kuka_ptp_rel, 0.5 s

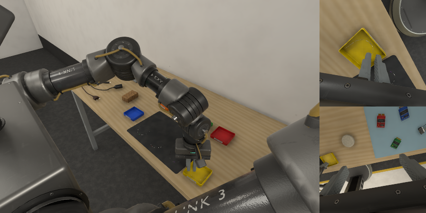R joints 141 34 -144 83 -76 42 125, 542 -419 283, 0 0 -100, 0 -100 0, 110. L joints 104 -21 -115 74 -65 20 49, 472 -119 39, 1 1 -100, -67 74 0, 9. Torso joints 647. Camera 123 -395 633, 51 63 -59, 75 -66 -6

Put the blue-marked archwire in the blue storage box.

L: PTP_REL {A1 -0.91, A2 0.19, A3 0.04, A4 -0.19, A5 -0.13, A6 -0.36, A7 1.35}
L: GRIP(11.0)
